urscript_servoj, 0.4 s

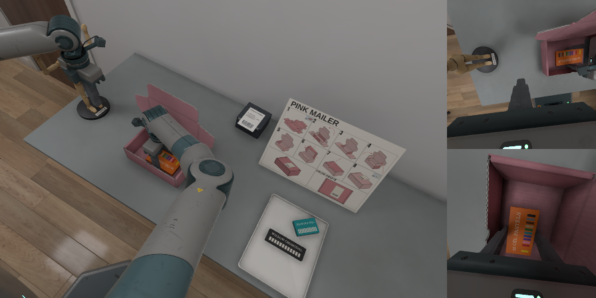R joints 64 -2 -97 59 70 -72 -22, 614 89 19, 0 0 -100, 100 -3 0, 71. L joints 61 51 -63 102 73 -97 44, 595 334 221, 0 0 -100, -3 -100 0, 0. Torso joints 827. Base. Camera 239 -290 918, 51 19 -84, 48 -87 10
servoj([1.1200, -0.0375, -1.6890, 1.0352, 1.2153, -1.2648, -0.3900]) # right
rq_move(113) # right
servoj([1.0649, 0.8860, -1.1066, 1.7843, 1.2704, -1.6874, 0.7764]) # left
rq_move(255) # left
set_torso([0.827])
set_base([0.000, 0.000, 0.0000])

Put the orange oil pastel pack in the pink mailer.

servoj([1.1197, -0.0387, -1.6888, 1.0318, 1.2164, -1.2655, -0.3923]) # right
rq_move(89) # right
rq_move(254) # left
